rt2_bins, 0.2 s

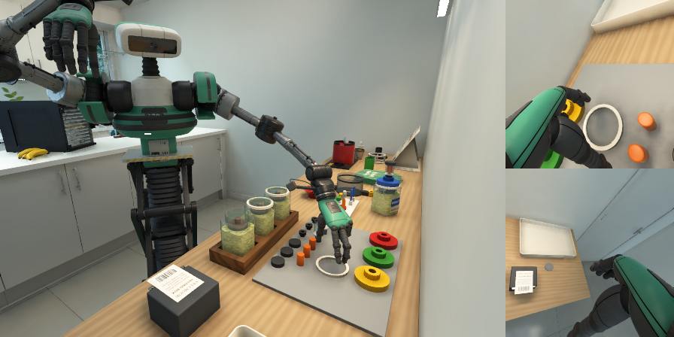R 500 -95 546, 0 0 -100, 100 0 0, 96, tips 15 -12 123, 21 106 124, 4 106 125, -13 107 122, -28 104 102. L 585 466 67, 0 0 -100, -100 0 0, 96, tips 15 12 123, 24 -105 124, 7 -106 125, -10 -40 66, -22 -39 60. Base. Camera 1147 64 491, -92 28 -27, 29 96 -1

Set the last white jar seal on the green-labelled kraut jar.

0 128 128 128 128 128 128 0 128 128 128 128 128 128 128 128 128 128 128 128 128 128 128 136 129 119 128 128 128 0 128 128 128 128 128 128 128 128 128 128 128 128 128 128 128 128 128 128
